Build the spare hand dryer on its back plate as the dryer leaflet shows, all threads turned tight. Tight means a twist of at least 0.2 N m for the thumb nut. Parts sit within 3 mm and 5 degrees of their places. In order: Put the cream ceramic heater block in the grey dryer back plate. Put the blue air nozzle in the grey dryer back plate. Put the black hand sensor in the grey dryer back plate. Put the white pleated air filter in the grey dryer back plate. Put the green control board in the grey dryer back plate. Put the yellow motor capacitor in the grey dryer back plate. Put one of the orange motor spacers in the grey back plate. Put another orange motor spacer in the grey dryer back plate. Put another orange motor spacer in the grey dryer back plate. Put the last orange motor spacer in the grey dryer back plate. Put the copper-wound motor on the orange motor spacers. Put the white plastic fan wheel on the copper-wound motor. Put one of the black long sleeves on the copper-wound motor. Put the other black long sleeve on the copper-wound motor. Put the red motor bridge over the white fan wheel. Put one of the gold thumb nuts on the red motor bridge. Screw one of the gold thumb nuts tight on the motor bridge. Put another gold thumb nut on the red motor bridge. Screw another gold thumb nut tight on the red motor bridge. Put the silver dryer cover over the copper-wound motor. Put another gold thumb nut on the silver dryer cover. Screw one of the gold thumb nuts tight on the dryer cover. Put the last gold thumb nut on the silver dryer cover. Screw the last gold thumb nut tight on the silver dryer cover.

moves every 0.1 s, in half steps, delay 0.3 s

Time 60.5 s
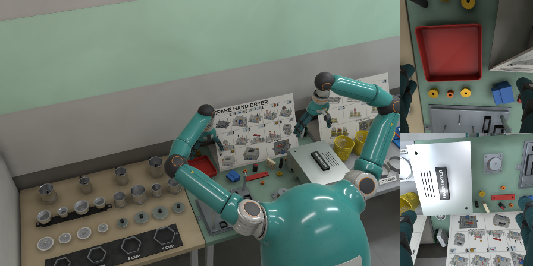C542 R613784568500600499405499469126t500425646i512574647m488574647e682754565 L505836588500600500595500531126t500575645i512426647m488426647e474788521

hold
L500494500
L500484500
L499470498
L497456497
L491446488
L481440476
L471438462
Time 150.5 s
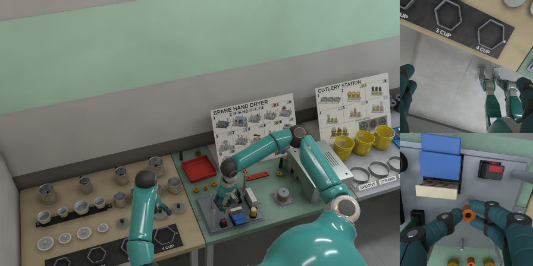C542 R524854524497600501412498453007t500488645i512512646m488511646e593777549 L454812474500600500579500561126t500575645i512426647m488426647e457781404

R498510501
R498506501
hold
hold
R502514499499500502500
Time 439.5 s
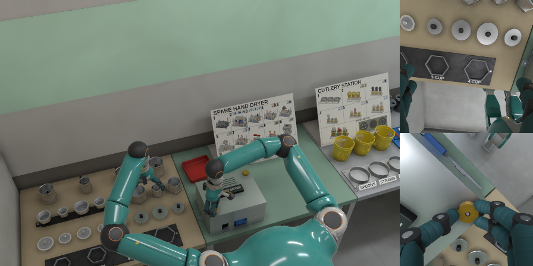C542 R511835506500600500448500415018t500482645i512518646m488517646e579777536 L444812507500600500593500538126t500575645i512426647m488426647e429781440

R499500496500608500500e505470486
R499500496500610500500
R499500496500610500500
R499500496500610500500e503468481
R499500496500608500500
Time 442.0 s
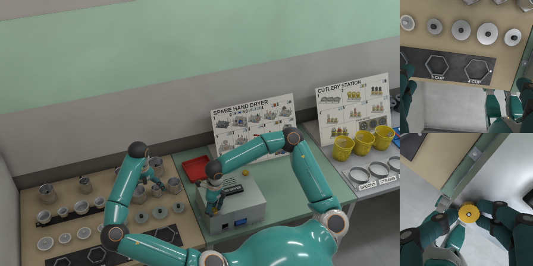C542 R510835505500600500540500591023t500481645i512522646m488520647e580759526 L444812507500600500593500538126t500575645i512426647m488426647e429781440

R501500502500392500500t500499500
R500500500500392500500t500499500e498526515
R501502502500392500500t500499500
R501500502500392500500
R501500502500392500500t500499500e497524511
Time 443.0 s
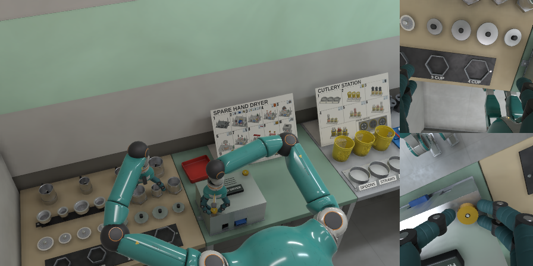C542 R511835506500600500400500493027t500477645i512522646m488522647e579775535 L444812507500600500593500538126t500575645i512426647m488426647e429782440

R498500501500394500500e495520505
R498500501500392500500
R498500501502392499500
R498502501500392500500e493520504
R498500501500392500500
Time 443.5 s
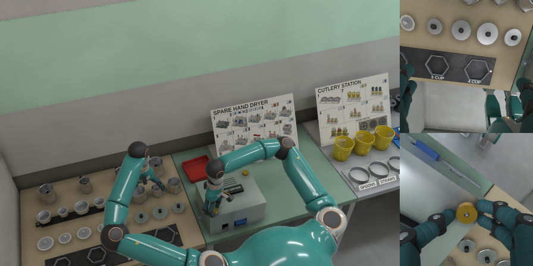C542 R511835506500600499453499412027t500477645i512522646m488522647e578782538 L444812507500600500593500538126t500575645i512426647m488426647e429782440

R498500501501392502500
R499500498500392500500e494516502
R499500498500392500500
R499500498500392500500
R499502498500392500500e492516500
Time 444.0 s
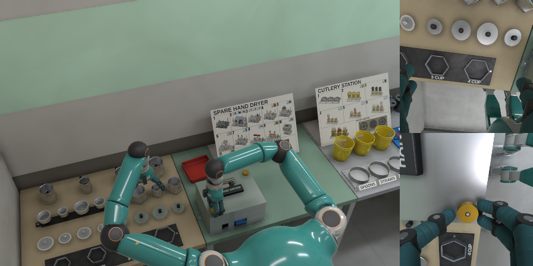C542 R510835506500600499552499414027t500477645i512522646m488522647e576788539 L444812507500600500593500538126t500575645i512426647m488426647e429782440

R499500498501394502500
R499500498500402500500
R500500500502438499500
R500500500500478500500
R500500500500496500500
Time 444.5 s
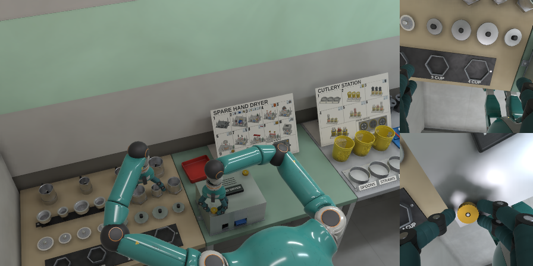C542 R510835505500600499599500489027t500477645i512522646m488522647e574793539 L444812507500600500593500538126t500575645i512426647m488426647e429782440

hold
R500500500t500503500i500496500m500496500
R500498500500506500500t500504500m500495500
R500500500500510500500i500496500m500495500
R500500500500510500500t500504501i500501500m500495500
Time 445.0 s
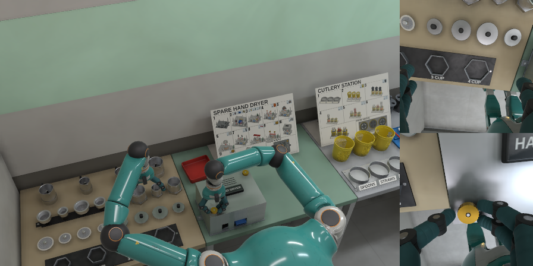C542 R510835505501600500596499527027t500477645i512521646m488522647e574794539 L444812507500600500593500538126t500575645i512426647m488426647e429782440

R500500500500516500500t500504501i500501500m500500499
R498500501500552500500t500511496i500490497m500490497e506480498
R499500502500588500500t500520490i500481493m500482493e514456496
R501500502500604500500t500522488i500479492m500480492
R501500502500608500500t500522488i500479492m500481492e508472498
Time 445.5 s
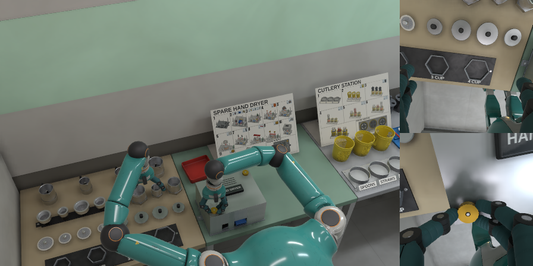C542 R510835505501600500599499513020t500482646i512520647m488518647e574794539 L444812507500600500593500538126t500575645i512426647m488426647e429782440

R501500502500608500500t500525486i500478490m500480491
R502498501500608500500t500528484i500475489m500478490
R502498501500608500500t500529483i500474488m500477489e507474494
R502498501500608500500
R502498499502608499500
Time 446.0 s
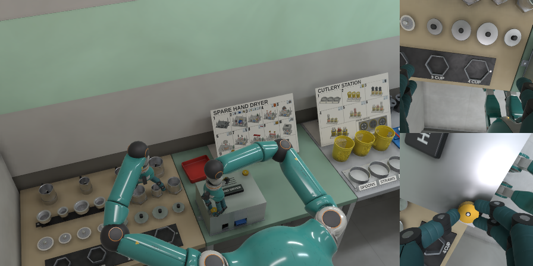C542 R510835506501600500565499424015t500484644i512517646m488515646e576785538 L444812507500600500593500538126t500575645i512426647m488426647e429781440

R504498499502606499500e509474494
R504498499500606500500
R503498497500608500500
R503498497500608500500
R501498496500608500500
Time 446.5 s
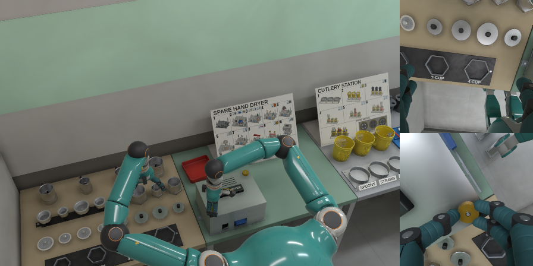C542 R510835506501600500479500402015t500484644i512517646m488515646e578779536 L444812507500600500593500538126t500575645i512426647m488426647e429782440

R501498496500608500500
R501498496500606500500
R500498494500606500500e502470485
R498498494500608500500
R498498494500608500500e501468481
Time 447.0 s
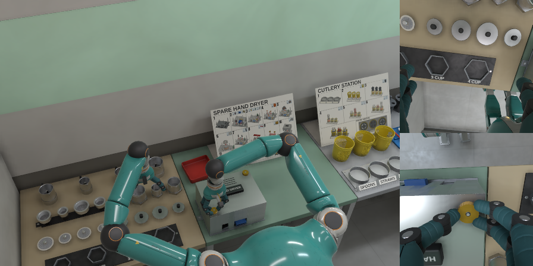C542 R511835506500600499403500477015t500484644i512517646m488515646e580774535 L444812507500600500593500538126t500575645i512426647m488426647e429782440

R498498494500600500500
R497498497500562500500
R497498497500522500500
hold
hold
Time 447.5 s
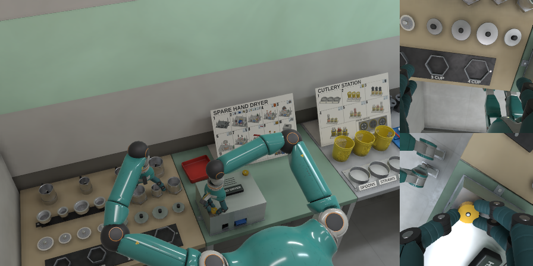C542 R511835506500600500425500566015t500484644i512517646m488515646e581766531 L444812507500600500593500538126t500575645i512426647m488426647e429782440

R497498497500520500500
R497500497500538500500
R497500497498528501500e500488492
R497498497498512501500
hold
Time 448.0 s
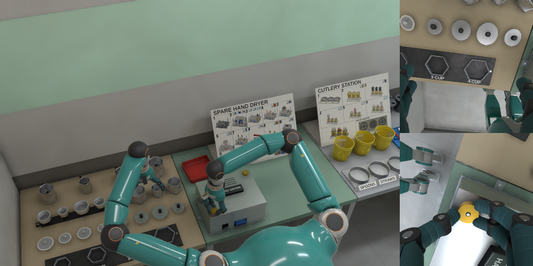C542 R511835506500600500435500576015t500484644i512517646m488515646e580765530 L444812507500600500593500538126t500575645i512426647m488426647e429782440

R498500499500500500500
R498498499500502500500
R497498497500520500500
R497500497500536500500
R497500497500526500500
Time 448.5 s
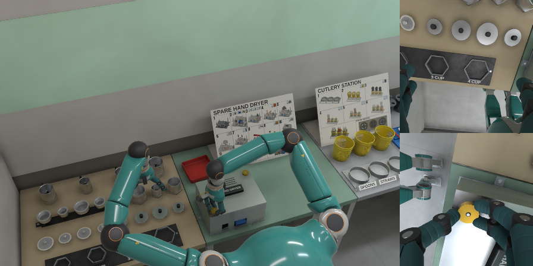C542 R511835506500600500442500582015t500484644i512517646m488515646e581763529 L444812507500600500593500538126t500575645i512426647m488426647e429782440

hold
hold
R500500500500500500500
hold
hold
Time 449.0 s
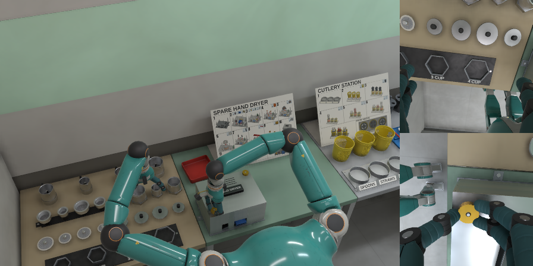C542 R511835506500600500457500590015t500484644i512517646m488515646e581762528 L444812507500600500593500538126t500575645i512426647m488426647e429782440

hold
Rt500525486i500477490m500481492
R498500499t500511495i500490497m500492497
R495498497t500499500i500501500m500501500
R495498497498504501500t500499500i500502500m500502500
Rt500498500i500503500m500502500
Rt500497500i500504500m500503500
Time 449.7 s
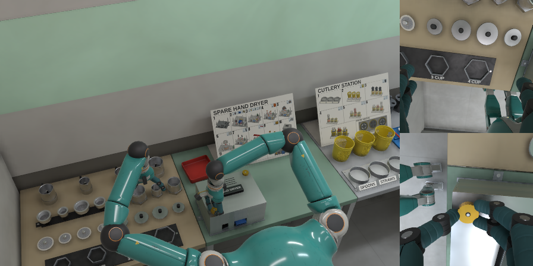C542 R511835506500600500457500590017t500483644i512518646m488516646e581762528 L444812507500600500593500538126t500575645i512426647m488426647e429782440

Rt500489500i500511500m500511500
R499500498t500486500i500512500m500517499
hold
Rt500494500m500506500
hold
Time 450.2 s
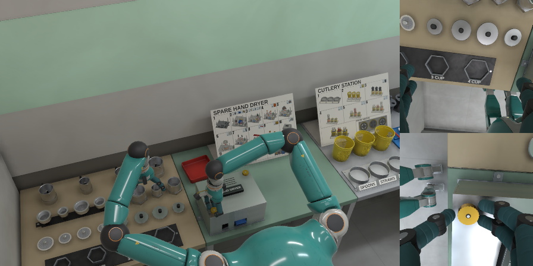C542 R510835505500600499458500591034t500474645i512526646m488524646e580762528 L444812507500600500593500538126t500575645i512426647m488426647e429782440

hold
R498498501
R500482500
R501460498m500499500
R509438494
R519426487
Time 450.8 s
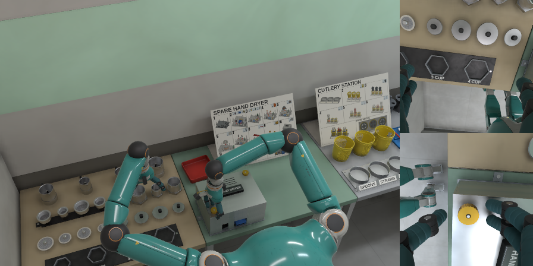C542 R510835505500600499458500591050t500466645i512533646m488534646e580762528 L444812507500600500593500538126t500575645i512426647m488426647e429782440

R536430474e529476494
R551444466e535482501
R548462469499498498500e528492505
R536474478e517504510
R518488489e506508509
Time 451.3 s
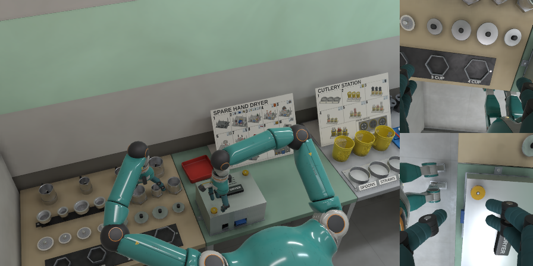C542 R516817501499600499458500591050t500466645i512533646m488533646e586757526 L444812507500600500593500538126t500575645i512426647m488426647e429782440

R505496497e501504504
Re498502501
hold
hold
hold
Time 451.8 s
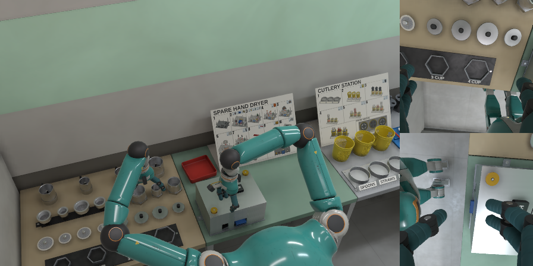C542 R523812497500600499457501590050t500466645i512533646m488533646e590756528 L444812507500600500593500538126t500575645i512426647m488426647e429782440

hold
hold
hold
hold
hold
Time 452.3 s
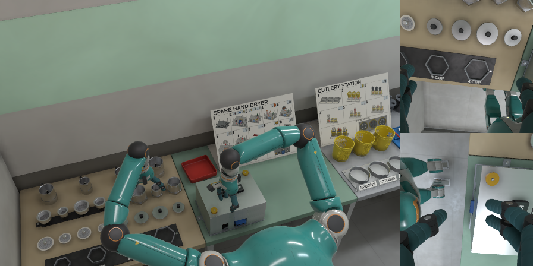C542 R523812497500600499457501590050t500466645i512533646m488533646e590756528 L444812507500600500593500538126t500575645i512426647m488426647e429782440

hold
hold
hold
hold
hold
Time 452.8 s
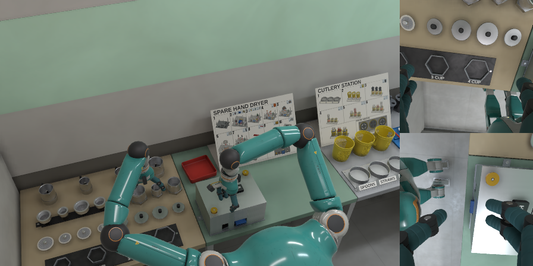C542 R523812497500600499457501590050t500466645i512533646m488533646e590756528 L444812507500600500593500538126t500575645i512426647m488426647e429782440

done
